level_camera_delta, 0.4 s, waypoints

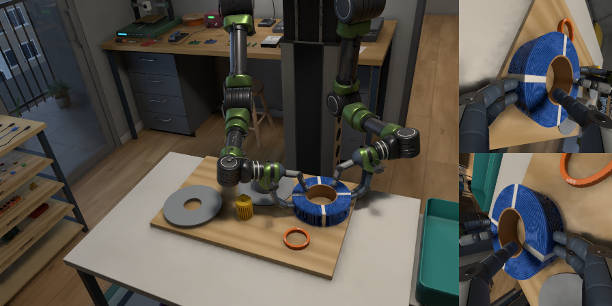R 120 804 906, 68 72 -11, -72 64 -25, 50, tips 0 -34 145, 12 33 146, -12 33 146. L 269 804 921, -64 72 -26, -76 -65 9, 50, tips 0 34 145, 12 -33 147, -12 -33 147. Base. Camera 1681, -7 56 82, 99 12 0

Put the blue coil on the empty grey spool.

R512500502500501500490t500500500i500500500m500498500 L487500499500500500490t500500500i500502500m500500500 B500500500
